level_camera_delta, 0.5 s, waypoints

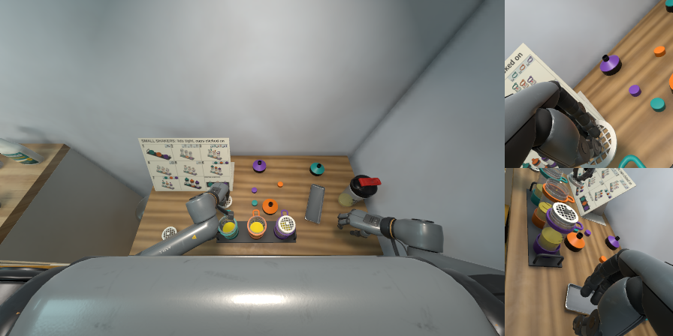R 363 667 142, 0 100 0, -77 0 64, 25, tips 17 26 123, 25 68 125, 6 67 124, -13 40 66. L -119 683 266, -1 100 0, -19 0 -98, 3, tips 17 -36 123, 24 -54 125, 6 -58 125, -14 -43 57. Base. Head 0 58. Camera 1650, 0 85 53, 100 0 0

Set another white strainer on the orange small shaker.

R500500500t500499500i500501500m500499499r500501499 L584465439499524500497t500492497i500505499m500505498r500500500 B500500500
